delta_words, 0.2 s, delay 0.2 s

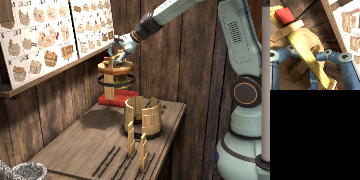R -108 323 1282, -70 67 25, -4 -39 92, 31, tips 0 -30 133, 9 5 136, -27 13 133. Base. Camera 675, 0 35 94, 100 0 0

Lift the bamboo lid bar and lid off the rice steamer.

R left 50 down 78 away 33 tipaway 0 close 3t500502499i500500500m504501499 B500500500
